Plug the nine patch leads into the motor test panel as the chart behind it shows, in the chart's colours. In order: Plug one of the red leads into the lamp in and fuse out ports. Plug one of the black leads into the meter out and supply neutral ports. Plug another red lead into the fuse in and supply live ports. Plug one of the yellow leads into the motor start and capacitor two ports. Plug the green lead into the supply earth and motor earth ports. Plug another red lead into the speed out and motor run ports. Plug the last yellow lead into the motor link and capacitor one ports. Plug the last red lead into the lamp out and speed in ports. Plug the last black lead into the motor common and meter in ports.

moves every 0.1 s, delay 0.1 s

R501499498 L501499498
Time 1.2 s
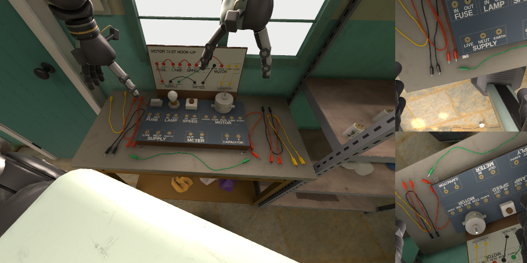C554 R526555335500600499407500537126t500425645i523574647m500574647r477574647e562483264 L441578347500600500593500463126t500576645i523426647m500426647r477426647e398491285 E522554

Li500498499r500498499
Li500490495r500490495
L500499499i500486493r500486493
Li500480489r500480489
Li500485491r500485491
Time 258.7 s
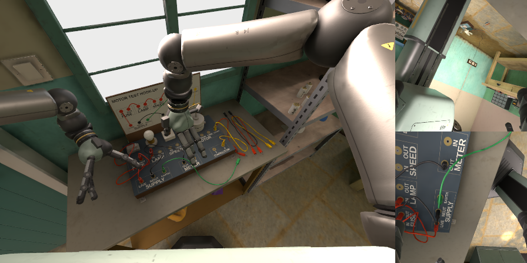C550 R487614327493598481568491427126t500424645i523603629m500573647r477603629e561524315 L442619299564545438553533578126t500576645i523400631m500426647r477399631e375542281 E499550

B496490451
B498494467
B499498484
hold
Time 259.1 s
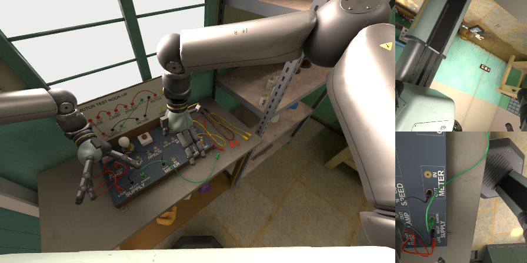C550 R486614327492598481568491427126t500424645i523603629m500574647r477603629e560524315 L441619299564545438553533578126t500576645i523400631m500426647r477399631e374542281 E499550

hold
hold
hold
hold
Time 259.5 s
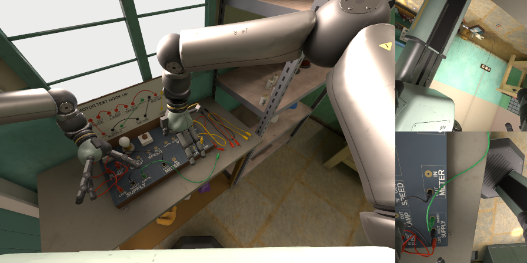C550 R487614327493598481568491427126t500424645i523603629m500574647r477603629e562524315 L442620299564545438553533578126t500576645i523400631m500426647r477399631e376542281 E499550

E507500
E528500
E557500
E579500
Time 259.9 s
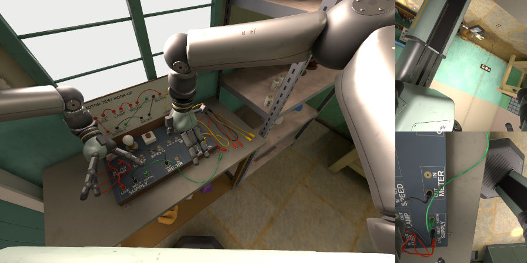C550 R493614328492598482564491423126t500424645i523603629m500574647r477603629e566524312 L446619302560545434558533575126t500576645i523400631m500426647r477399631e378542289 E503550

E581500
E561500
hold
hold
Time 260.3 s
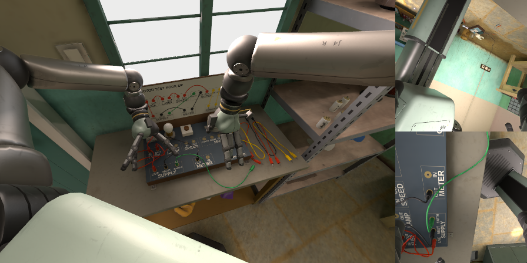C550 R524614327486598485537491408126t500424645i523603629m500574647r477603629e589524289 L471619317537545419578533553126t500576645i523400631m500426647r477399630e403542324 E520550

hold
hold
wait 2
R509505498502496500500t500501500 Lt500499500i500498498m500501500r500499499
R519511497503492499500t500505500m500496500 Lt500496500m500504500
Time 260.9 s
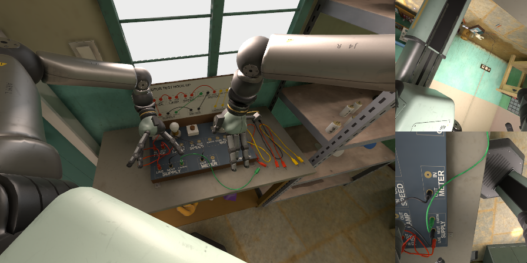C550 R527614326486598485534491407126t500424645i523603629m500574647r477603629e590524286 L474619318534545418579533551126t500576645i523400631m500426647r477399630e406542327 E522550

R528516497504491498500t500508500m500493500 Lt500492500m500508500
R534520497504491498500t500510500m500490500 Lt500490500m500510500r500498498
R538523497504492499500t500511500m500490500 Lt500489500i500497497m500510500
R542526497504492499500t500509500m500490500 Lt500491500m500510500
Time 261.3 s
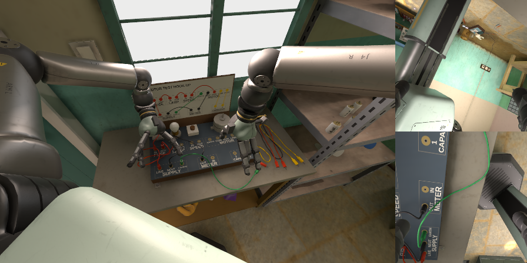C550 R538621326490599489546495411116t500432645i523603629m500566647r477603629e597525284 L474619318534545418579533551117t500568645i523401632m500434647r477400631e406542327 E522550

R543528497503491498500t500507500m500490500 Lt500492499m500510499
R544531496503491498500t500506499m500490499 Lt500494499m500511499
R543532496504491498500t500506499m500490499 Lt500494500m500511500
R541533497504491498500t500507500m500490499 Lt500493500m500511500
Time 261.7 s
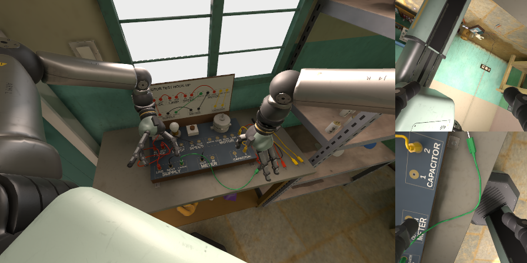C550 R556634325493600493557498418095t500441645i523603629m500554647r477603629e607530280 L474619318534545418579533551094t500558645i523401632m500447646r477400631e406542327 E522550

R537532498503491497500t500508500m500495500e512512495 Lt500492500m500511500
R535533498503491497500t500508500m500494498e508511497 Lt500492500m500512500
R528532497503491497500t500509499e506514499 Lt500491499m500512500
R521529497503492498500t500503499m500494499 Lt500491499m500512500
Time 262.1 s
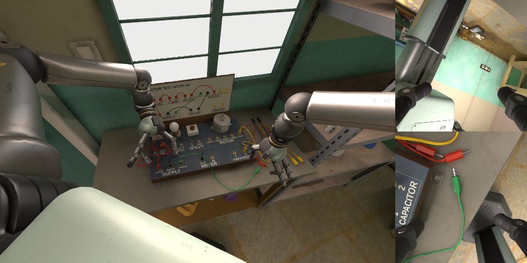C550 R572649325497600497568500426078t500449645i523603629m500545646r477603629e613535277 L474619318534545418579533551074t500551645i523401632m500460646r477400631e405542327 E522550

R513525498502495499500t500509500i500496503m500481496r500496503e505519500 Lt500491500m500512500
R508521499501498499500t500498500i500501500m500501499r500500501e504523501 Lt500491500m500512500
R504512499t500501500m500505500e502517501 Lt500490500m500511500
Rt500501498r500502498 Lt500489500m500505500
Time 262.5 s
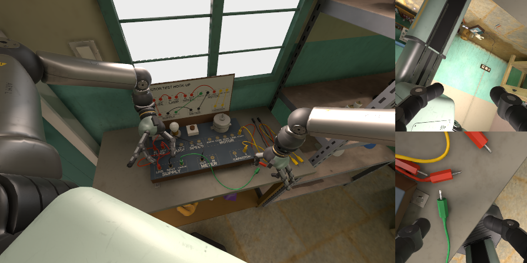C550 R579661325500600499573500432062t500454645i523601630m500535643r477601631e616544276 L474619318534545418579533551047t500541645i523401632m500476647r477400631e405542327 E522550

Lt500488500m500504500
Rt500502498 Lt500488500
R500499498 Lt500488500
Lt500498500i500497497m500505499r500498498
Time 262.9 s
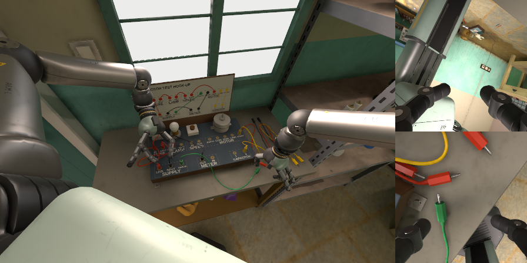C550 R579661325500600500573500432068t500456643i523603629m500542644r477602629e617544276 L474619318534545418580533551032t500530645i523401632m500480647r477400631e405542327 E522550

Lt500496498i500500499m500509497r500501501
L502499498t500498500i500496497m500499500r500498498
Lt500499500m500498501
Lt500497500i500496497m500502500r500498498
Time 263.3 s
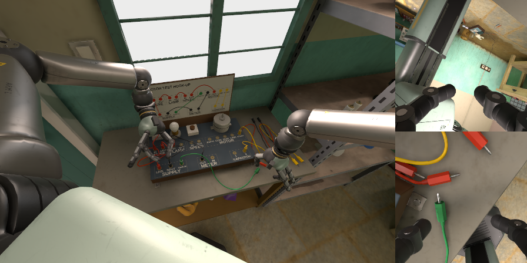C550 R579661325500600500573500432067t500456642i523603629m500542644r477602629e617544276 L474619318534545418580533551021t500523644i523402633m500485645r477400632e405542327 E522550

Lt500499501i500496496m500497501r500497497
Lt500499500m500499500r500497497
R500503500 Lt500498501i500498498m500496501r500496496
R500508501 Lt500498500
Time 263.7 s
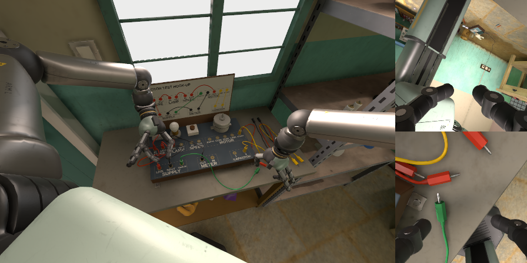C550 R579661325500600500573500432067t500456642i523603629m500542644r477602629e617544276 L474619318534545418580533551022t500522645i523399630m500483646r477401632e405542327 E522550

R500512501
R500513500
R500512499501501500500
R500509498
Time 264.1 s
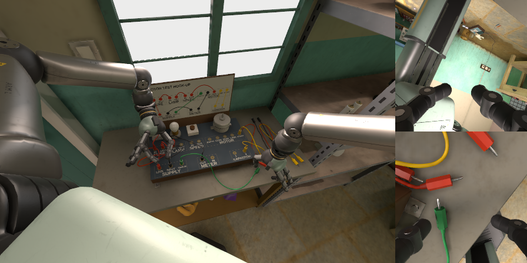C550 R579665325500600500573500432067t500456642i523603629m500542644r477602629e615547278 L474619318534545418579533551022t500521645i523397629m500481647r477401632e405542327 E522550

R502506498t500502497m500499498
R504503496500502500500t500504499i500498502m500495500r500499501
R504502495500503500500t500501498i500500501m500499499r500501500
R502502495500504500500t500503494m500497494
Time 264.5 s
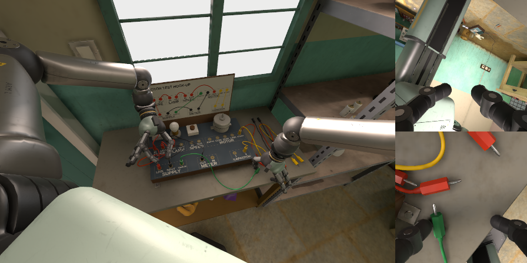C550 R579669325500600500572500431064t500458641i523603629m500540643r477602629e616550278 L474619318534545418580533551022t500521645i523397629m500481647r477401632e405542327 E522550

R501502496500504500500t500502497m500498493
R501503497500503500500t500498501m500497493
R501503497500503500500i500501499m500496493
R501503497500503500500t500499502m500499500
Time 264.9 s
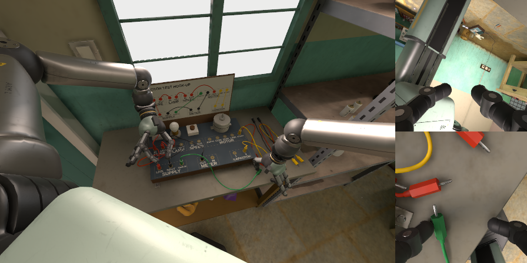C550 R580670324500600500568500427058t500459639i523601630m500536636r477603629e617551277 L474619318534545418579533551022t500521645i523397629m500481647r477401632e405542327 E522550

R501505497500504500500t500503500i500499500m500497501r500498502
R501506497500504500500t500506498i500497503m500494499r500495505
R502506496499504500500t500507498i500495504r500493506
R503505495499504499500t500507498i500495504m500495498r500493506
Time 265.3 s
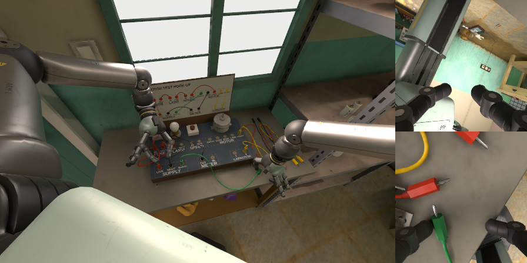C550 R580670324499600501564502424055t500460638i523598633m500532635r477601630e618552277 L474619318534545418580533551022t500521645i523397629m500481647r477401632e406542328 E522550

R504505495499503499500t500505498i500495504m500498499r500494505
R503504495498503499500t500505498i500494504m500498498r500494505
R502503495498504499500t500504497i500497502m500495495
R501502496499504499500t500507493i500497502m500494496r500497502
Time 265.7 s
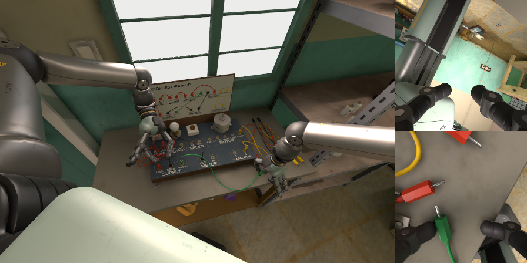C550 R580671323499600501560501420045t500465635i523593637m500527633r477594637e618553276 L474619318534545418580533551022t500521645i523397629m500481647r477401632e406542327 E522550

R501501497500503499500t500505494i500496502m500496498
R500499498500503500500m500498499r500498501
R500499498500503500500t500506498i500496503m500494499r500497502
Rt500504501i500515489m500499502r500512490
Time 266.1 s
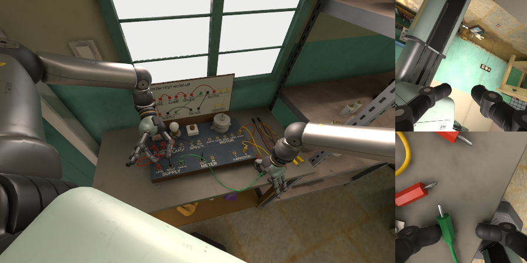C550 R580672322499600500556501417033t500471628i523587641m500522629r477590639e618553276 L474619318534545418579533551022t500521645i523397629m500481647r477401632e405542327 E522550

Rt500505501m500498502
Rt500504501
Rt500504500i500505495
Rt500499500r500502498
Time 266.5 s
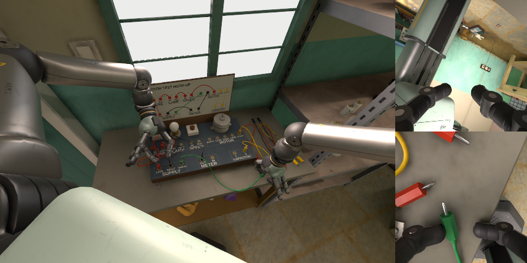C550 R580672322500600500555500416026t500476629i523601631m500520630r477601630e618553276 L474619318534545418579533551022t500521645i523397629m500481647r477401632e405542327 E522550

Rt500501499i500500499m500497499r500499501
Rt500503498i500498502m500493497r500496503
R501500501499498499500i500496503r500494505
R502500504497495498500t500503500i500505495m500502501r500502499
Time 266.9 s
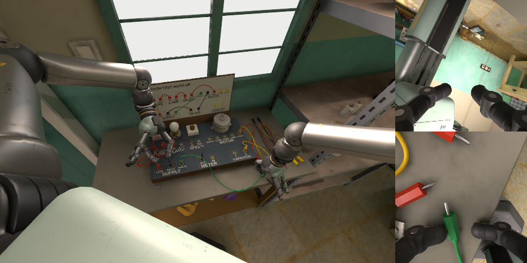C550 R580672322500600500555500416022t500477628i523598634m500517630r477601630e618553276 L474619318534545418579533551022t500521645i523397629m500481647r477401632e405542327 E522550

R502500507496493498500t500501501i500505496r500503498
R502500507497492497500i500506495r500504497
R502501504498494498500
R501501501499498499500i500501499
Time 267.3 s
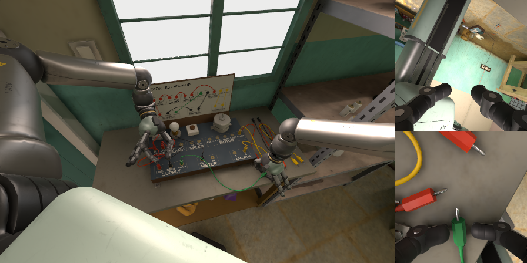C550 R581672325503600496563495422021t500479629i523602630m500518630r477602630e613553280 L474619318534545418580533551022t500521645i523397629m500481647r477401632e405542327 E522550

R501501499 L501499498
hold
hold
Rt500502500m500498500
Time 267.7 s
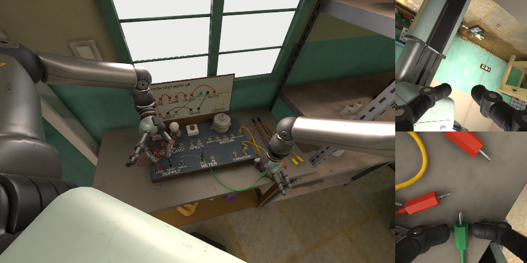C550 R581673326504600495564493423021t500479628i523602629m500519630r477603629e612553281 L474619318534545418580533551022t500521645i523397629m500481647r477401632e405542327 E522550

Rt500505500m500495500
hold
Rt500504501m500495500
Rt500503501m500495500
Rt500503500m500495500
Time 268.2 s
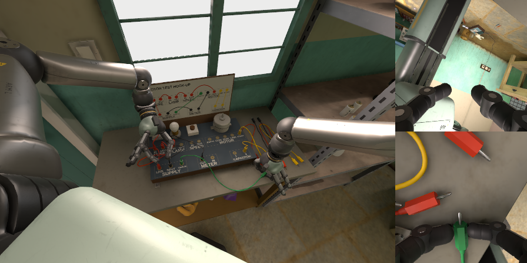C550 R581673325504600495564493423012t500484628i523602629m500513630r477603629e612554281 L474619318534545418579533551022t500521645i523397629m500481647r477401632e405542327 E522550

Rt500498500m500499500
Rt500500499i500499501m500497498r500499501
R500499499t500501499i500494505m500495497r500496503
R500496499t500502499r500494505
R500493499t500503499i500494505r500494505
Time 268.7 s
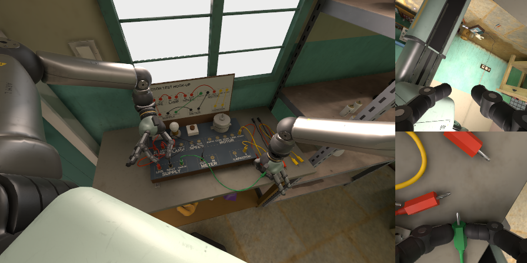C550 R581673325504600495564493423009t500484629i523600632m500511630r477600631e612553281 L474619318534545418579533551022t500521645i523397629m500481647r477401632e405542327 E522550

R500491499t500504498i500494505m500496498r500494505
R500490499i500494505r500494505
R501489499
R501489498i500499501r500498501
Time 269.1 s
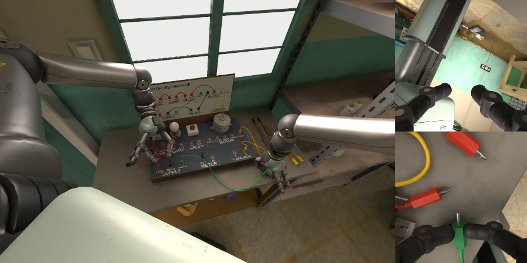C550 R581669326504600495564493423009t500484628i523593637m500511630r477594637e612551280 L474619318534545418580533551022t500521645i523397629m500481647r477401632e405542327 E522550

Rt500503499
hold
hold
R500499499
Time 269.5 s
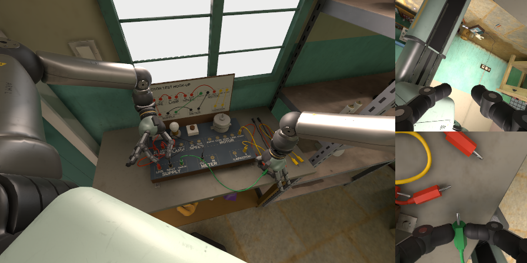C550 R581667325504600495564493423009t500484629i523592638m500511630r477588641e613550280 L474619318534545418579533551022t500521645i523397629m500481647r477401632e405542327 E522550

hold
hold
R500499499
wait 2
R500498499 L502499499501500499500
R499489499t500504498i500503498m500495498r500507495 L510495501506499495500
R498480499500500501500i500504497r500509494 L518492504512498491500
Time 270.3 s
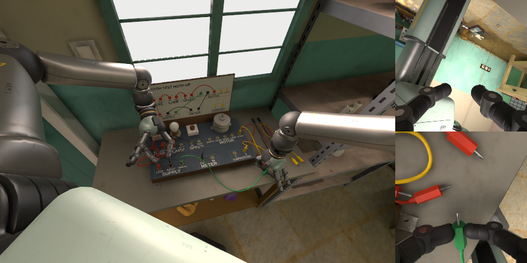C550 R581667325504600495564493423008t500484629i523592638m500511630r477588641e613549280 L474619318535545418580532551022t500521645i523397629m500481647r477401632e405542327 E522550

R495473500497504506500i500505496r500509493 L527488507515498489500
R492472500494507511500r500507494 L533486509515498490500
R489470502492509514500 L541484512516498490500
R485470502491509515500i500503498r500500499 L546483514516499490500
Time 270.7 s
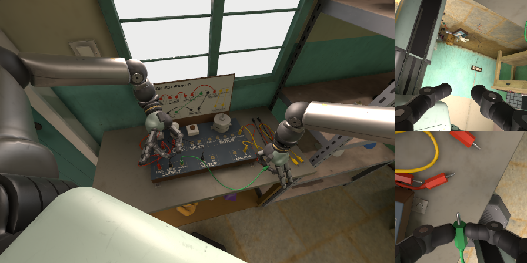C550 R578655326493599489559496419008t500485629i523596635m500511631r477596635e616544277 L487614323545556430581507558022t500521645i523397629m500481647r477401632e400543324 E522550

R480469503491509514500r500499501 L547483514516499491500
R477470503491509513500 L547484513517499491500e513492508
R474471503491508513500 L545485512517499492500
R472473503490508513500 L544487511518500492500
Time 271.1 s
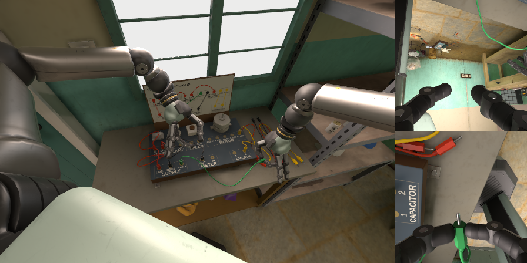C550 R570644327474594480550495413008t500485629i523598633m500511631r477596634e615543277 L505609328552564443581485557022t500521645i523397629m500481647r477401632e403542325 E522550

R471475504490508513500 L539491508518500493500
R470476504489508513500 L535493506518500493500
R471477504489508513500 L527497503518500494500
R471479503489507513500 L521501500516500495500
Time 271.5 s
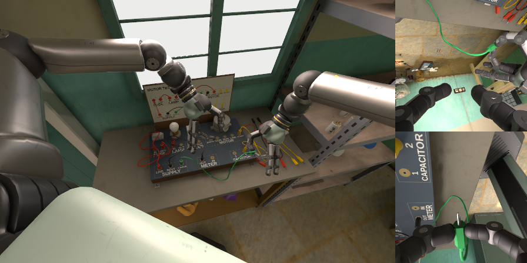C550 R557632329453583471540490409008t500485629i523598633m500511631r477596635e611545281 L522605333559570461578462550022t500521645i523397629m500481647r477401632e409539329 E522550

R472482502489507512500e485505510 L511501498510500497500
R474484502488507512500e485503510 L504500498
R478486503487507512500
R481489502487506512500
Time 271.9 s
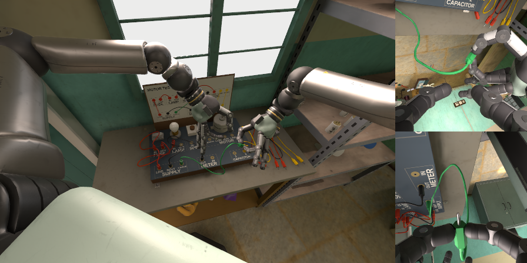C550 R544624331436567463533481407008t500485629i523598633m500511631r477596635e606547284 L528605334562573472576451542022t500521645i523397629m500481647r477401632e411539330 E522550

R484491501488506512500
R488493500488505511500
R494496499493503507500
hold
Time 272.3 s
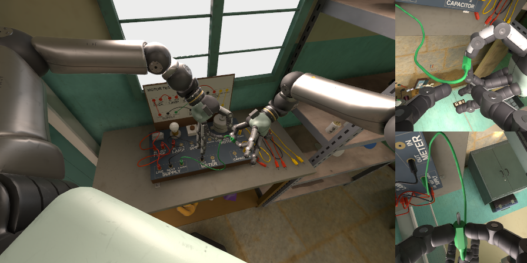C550 R537620332423548458529468410008t500485629i523598633m500511631r477596635e600552288 L528605334562573472576451543022t500521645i523397629m500481647r477401632e411539330 E522550

R500499497500500501500
hold
hold
hold
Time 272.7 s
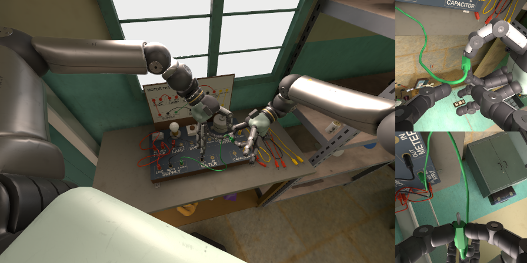C550 R536619333421545458529467410008t500485629i523598633m500511631r477596635e599553288 L528605334562573472576451543022t500521645i523397629m500481647r477401632e410539330 E522550

R500499498
R500499497
hold
R500500497
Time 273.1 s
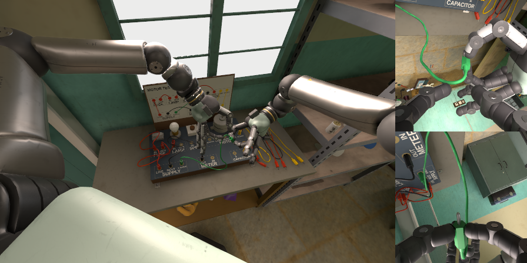C550 R536619332421545458529467410008t500485629i523598633m500511631r477596635e600553288 L528605334562573472576451543022t500521645i523397629m500481647r477401632e411539330 E522550

hold
hold
hold
L507507499503502499500
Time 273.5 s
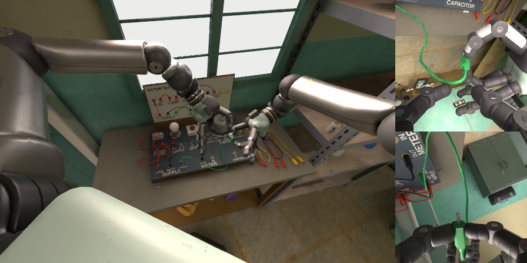C550 R536620332421545458529467410008t500485629i523598633m500511631r477596635e600553288 L528605334562573472576451543022t500521645i523397629m500481647r477401632e411539330 E522550

L512515500505504499500
L514518500
L513517500
L510514499
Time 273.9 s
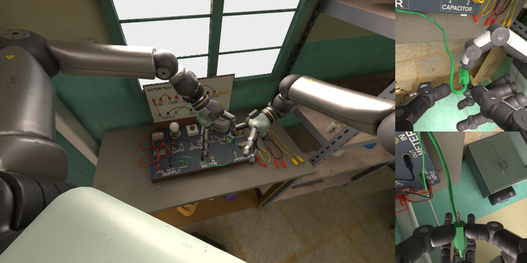C550 R536620332421545458529467410008t500485628i523598633m500511631r477596635e599553288 L533612334562573472577449538022t500521645i523397629m500481647r477401632e416541333 E522550

L507510499
hold
hold
Lt500498500m500502500r500496497
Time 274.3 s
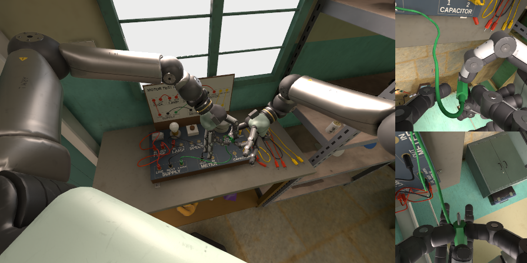C550 R536619332421545458529467410008t500485628i523598633m500511631r477596635e600553288 L535615334562573473577449538022t500521645i523397629m500481647r477401632e418542334 E522550

Lt500495500m500505500
Lm500505500
Lt500495500m500506500
Lt500495500m500506500
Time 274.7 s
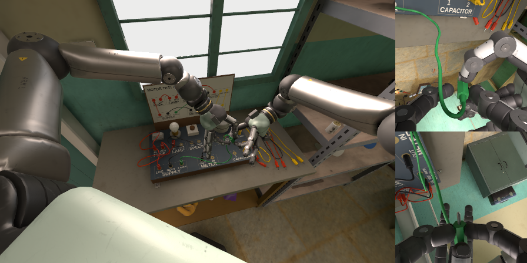C550 R536620332421545458529467410008t500485628i523598633m500511631r477596635e600553288 L535615334562573473577449538015t500517645i523397629m500485647r477398629e418542334 E522550

Lt500499500m500506500
Lt500501500m500506500
Lt500493498i500501501m500510496r500501501
Lt500481492i500505504m500525486r500504503
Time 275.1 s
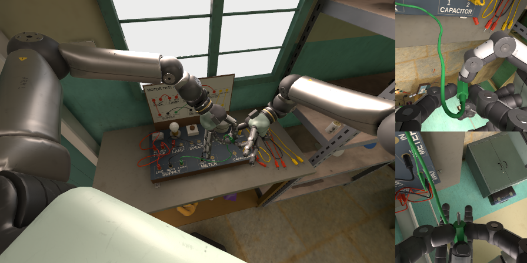C550 R536620332421545458529467410008t500485628i523598633m500511631r477596635e600553288 L535615334562573473577449538010t500517645i523397629m500489648r477397629e418542334 E522550

Lt500472485i500506505m500537474r500506505
Lt500470483i500506505m500540471r500506505
Li500506505r500506505
Lt500472484i500506505r500506505
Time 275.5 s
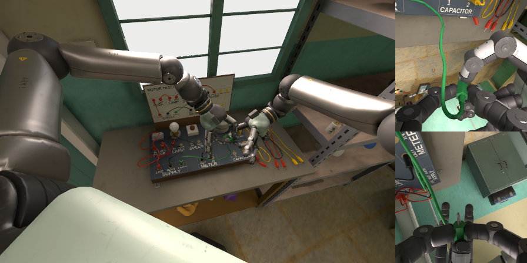C550 R536619332421545458529467410008t500485628i523598633m500511631r477596635e600553288 L535615334562573473577449538005t500513644i523404635m500490647r477404635e418542334 E522550

Li500507505r500507505
Li500507504r500507505
Rt500502499m500496498
Rt500501500m500498500 Li500506503r500504502
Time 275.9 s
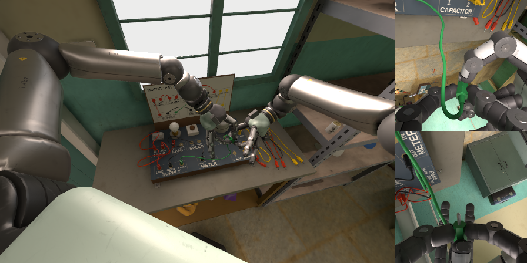C550 R536619332421545458529467410008t500485628i523598633m500511631r477596635e600553288 L535615334562573473577449538005t500513644i523412640m500490647r477411640e418542334 E522550

Rt500499500m500501500 Li500507504r500501501
hold
Rt500499500m500501500 Li500506503r500502501
Rt500498500m500501500 Lr500501500
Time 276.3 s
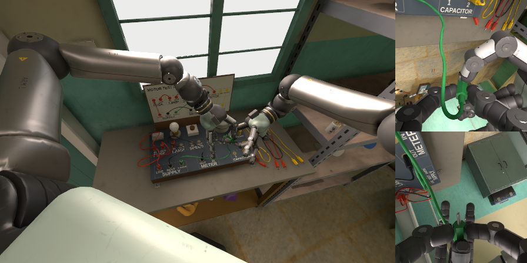C550 R536619332421545458529467410010t500484629i523598633m500512631r477596635e600553288 L535615334562573473577449538005t500513644i523418644m500490647r477412641e418542334 E522550

Rt500496500m500504500
Rt500494500i500501499m500507500r500502498 Li500502501r500502501
Rt500496500i500503498r500505496 Lr500504502
Rt500498500i500503497r500506496
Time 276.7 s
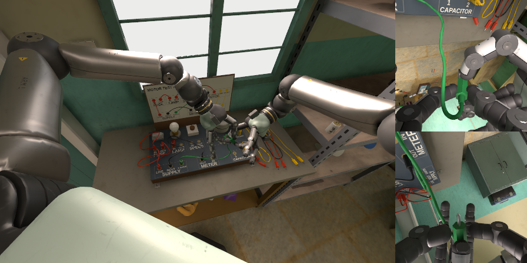C550 R536620332421545458529467410020t500479629i523600632m500518631r477597634e600553288 L535615334562573473577449538005t500513644i523422645m500490647r477416642e418542334 E522550

Ri500503498r500505496
Ri500502498 Lr500503501
Ri500503497r500501499
Rr500503498 Lr500503501
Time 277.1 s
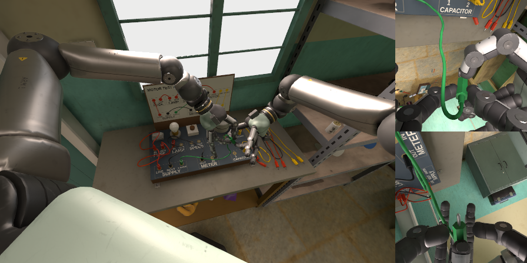C550 R536620332421545458529467410023t500479629i523602630m500519631r477600631e600553288 L535615334562573473577449538005t500513644i523422645m500490647r477420644e418542334 E522550

hold
Rr500502498
Rr500501499
R501500498
R509503499
